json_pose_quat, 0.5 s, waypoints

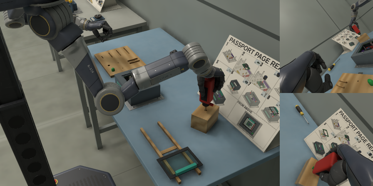R 570 -337 169, 3 0 -100, 92 39 2, 36, tips 13 21 124, 21 71 126, 4 72 126, -13 59 120, -28 65 109. L 422 311 152, 47 -47 -74, -53 52 -67, 7, tips 18 -31 106, 18 -63 108, 6 -43 74, -10 -41 66, -21 -39 60. Base. Camera -27 -1079 845, 32 74 -59, 90 -43 -6
{"right": {"position": [0.570, -0.337, 0.169], "rotation": [0.013, 0.551, 0.834, 0.006], "gripper": 0.036, "thumb": [0.013, 0.021, 0.124], "index": [0.021, 0.071, 0.126], "middle": [0.004, 0.072, 0.126], "ring": [-0.013, 0.059, 0.120], "little": [-0.028, 0.065, 0.109]}, "left": {"position": [0.422, 0.311, 0.152], "rotation": [0.136, -0.358, 0.862, -0.331], "gripper": 0.007, "thumb": [0.018, -0.031, 0.106], "index": [0.018, -0.063, 0.108], "middle": [0.006, -0.043, 0.074], "ring": [-0.010, -0.041, 0.066], "little": [-0.021, -0.039, 0.060]}, "base": [0.000, 0.000, 0.000]}

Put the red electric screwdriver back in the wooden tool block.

{"right": {"position": [0.571, -0.337, 0.169], "gripper": 0.043, "thumb": [0.013, 0.017, 0.124], "index": [0.021, 0.075, 0.126], "middle": [0.004, 0.076, 0.127], "ring": [-0.013, 0.063, 0.120], "little": [-0.028, 0.069, 0.109]}, "left": {"thumb": [0.018, -0.032, 0.106], "middle": [0.006, -0.044, 0.074], "ring": [-0.010, -0.041, 0.065]}}
